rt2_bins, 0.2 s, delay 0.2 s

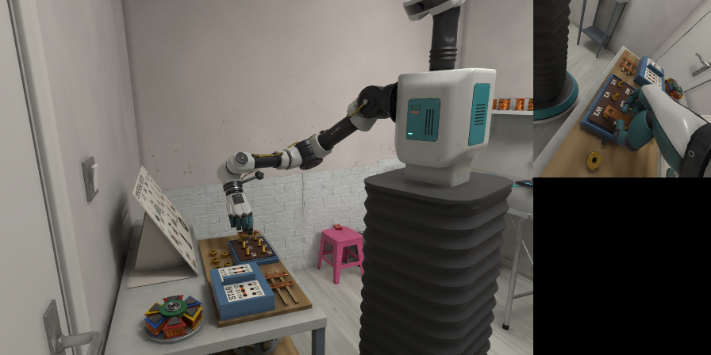R 369 -411 61, -7 5 -100, 35 94 2, 6, tips 18 32 107, 18 60 108, 6 45 63, -10 42 56, -22 42 51. Base. Camera 936 461 493, -58 -78 -23, -80 60 -3

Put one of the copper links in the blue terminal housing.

0 128 128 126 128 128 128 255 128 128 128 128 128 128 128 128 128 128 128 128 128 128 128 128 128 128
